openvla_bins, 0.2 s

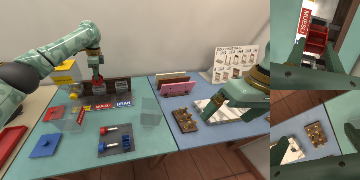R 264 78 278, 0 73 68, -100 -2 2, 110. L -216 -84 540, -13 75 65, -20 -66 72, 38. Base. Camera 1309, 0 -73 -68

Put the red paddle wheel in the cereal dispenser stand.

128 128 128 128 128 128 255 126 128 131 128 132 131 73 128 128 128
